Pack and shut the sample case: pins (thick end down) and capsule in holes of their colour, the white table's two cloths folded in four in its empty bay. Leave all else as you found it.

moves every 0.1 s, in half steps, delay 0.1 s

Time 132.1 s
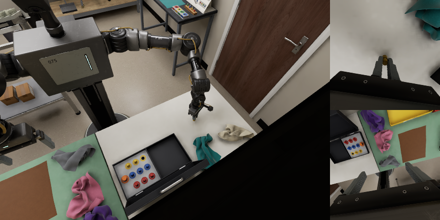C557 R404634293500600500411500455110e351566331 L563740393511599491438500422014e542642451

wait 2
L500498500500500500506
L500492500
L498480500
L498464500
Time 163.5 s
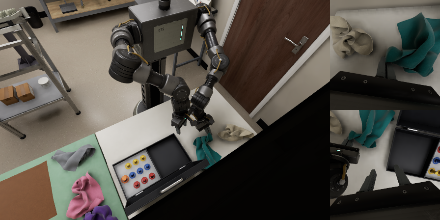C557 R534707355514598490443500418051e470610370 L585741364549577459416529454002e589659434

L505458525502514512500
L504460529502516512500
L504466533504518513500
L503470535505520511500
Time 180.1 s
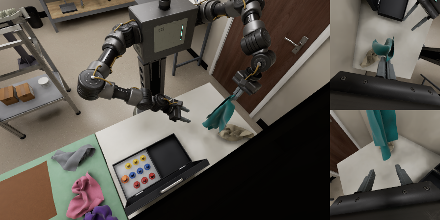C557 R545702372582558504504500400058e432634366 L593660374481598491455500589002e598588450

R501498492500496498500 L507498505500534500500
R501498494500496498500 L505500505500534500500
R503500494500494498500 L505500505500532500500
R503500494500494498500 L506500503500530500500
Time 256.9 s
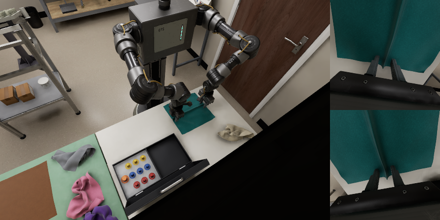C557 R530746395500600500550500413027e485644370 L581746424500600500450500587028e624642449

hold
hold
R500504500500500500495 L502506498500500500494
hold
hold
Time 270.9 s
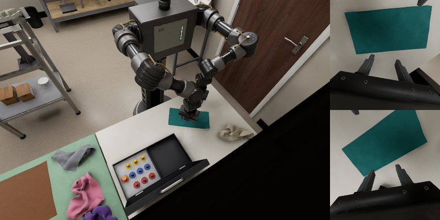C557 R549729381504599511595500469058e495624375 L561730414497599489405500531059e614634442

R522512505502470500500e525524509 L478512499496470501500
R518508502502474500500 L482508498498476500500
R516506502502480500500 L486506498498480500500
R510504501502486498500 L488504498498486500500
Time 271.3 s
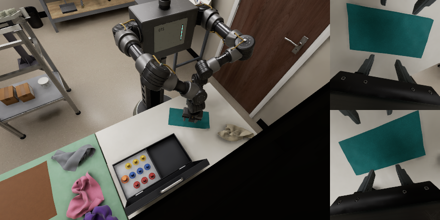C557 R552731382502599513599500485058e499628377 L558731413498599487401500515059e610637440

R506504503502490500500 L492504501498490500500
R502502500500496500500
hold
hold
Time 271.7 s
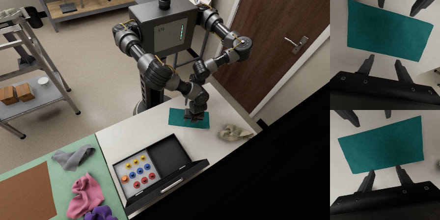C557 R554732382501599514600500491058e500628377 L556732413499599486400500509059e609637439

hold
R500508502 L499508496
R499516504498500500500 L499518494502500500500
R499532506 L498532488504500501500
R501542506496500499500 L498542484504500501500
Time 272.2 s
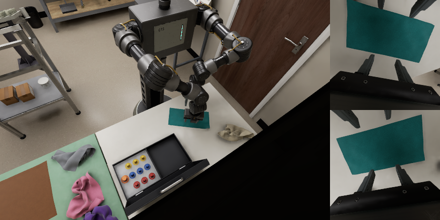C557 R553735383501599513600500491058e501630377 L556735412499599487400500509059e608640439

R501552508496500501500e508552501 L498550484504500501500
R501550506e508550503 L500550486
R499542506498500500500 L499540490
R500526502 L499526496
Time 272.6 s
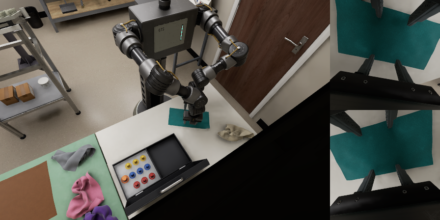C557 R554744384500599511600501491058e502639378 L556744409499599489400500509059e606647438

R500514502 L500514500
L500504502
L500504502500500500497
L500502500502500500496
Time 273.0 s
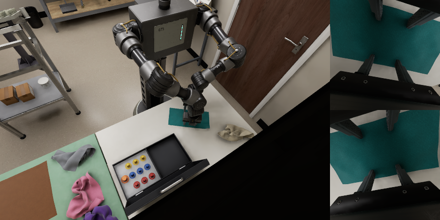C557 R554746384501599510600500491058e502640378 L556746409499599489400500509059e605648438

L500502500502500500509
hold
hold
R500504500
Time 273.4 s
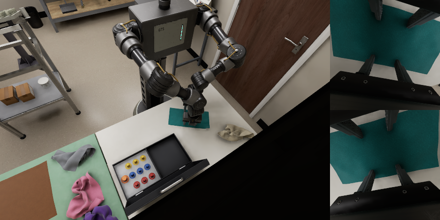C557 R554746384501599510600500491058e502640378 L556746409499599490400500509057e605648438

hold
hold
L500504500
R500506500500500500494 L500506500500500500495
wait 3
R500506500502500500495 L502506500500500500495
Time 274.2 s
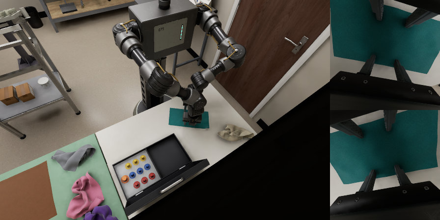C557 R554746384501599510600500491053e503640378 L555746409499599489400500509053e605649438

hold
hold
R500506500500500500494 L502506500500500500494
hold
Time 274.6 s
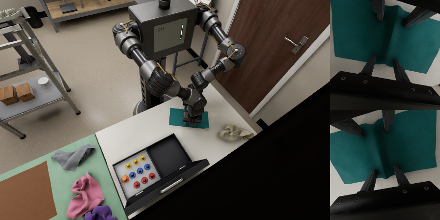C557 R554746384501599510600500491043e503640378 L555746409499599489400500509042e605649438

R500506500500500500495 L502506500500500500495
hold
R498506500502500500494 L502506500502500500495
hold
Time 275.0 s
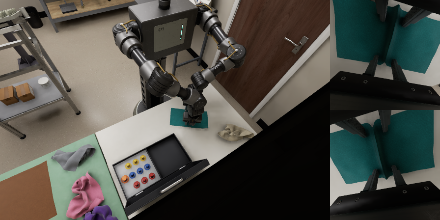C557 R554746384501600510600500491032e503640378 L556746409499599489400500509033e605649438

hold
hold
R500506500500500500495 L502506500500500500495
hold
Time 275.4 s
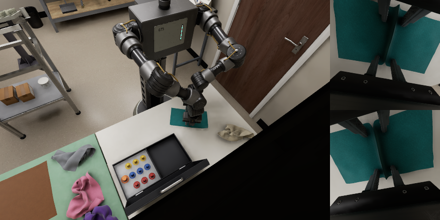C557 R554746384501599510600500491028e502640378 L556746409499599490400500509028e605649438

hold
hold
R500506500500500500495 L502506500500498500494
hold
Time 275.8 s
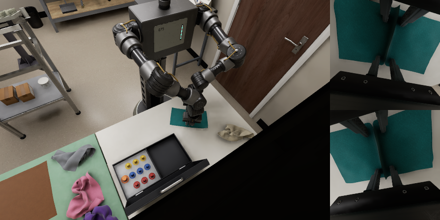C557 R554746384501599510600500491023e502640378 L556746409499599489400500509023e605649438

hold
hold
R500506498502500500494 L500506500500500500495
hold
hold
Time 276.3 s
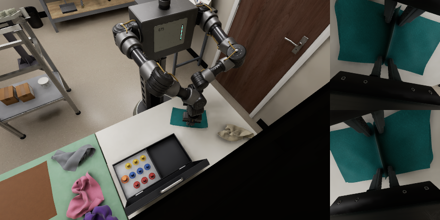C557 R554746384501599510600500491018e502640378 L556746409499599489400500509018e605649438

hold
R500506500500500500494 L502506500502500500494
hold
hold
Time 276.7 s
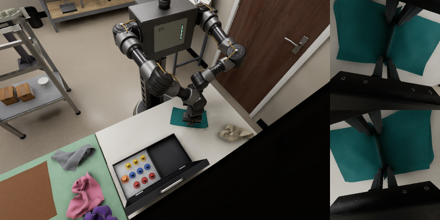C557 R554746384501599510600500491012e502640378 L555746409499599490400500509013e605649438

hold
R500506500502500500494 L502506500500500500494
hold
R500506500500500500504 L502506500500500500504
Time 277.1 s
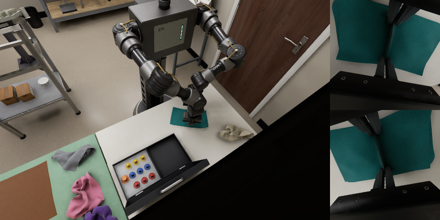C557 R554746384501599510600500491003e502640378 L556746409499599489400500509004e605649438

hold
R500506500500500500495 L502506500500500500495
hold
hold
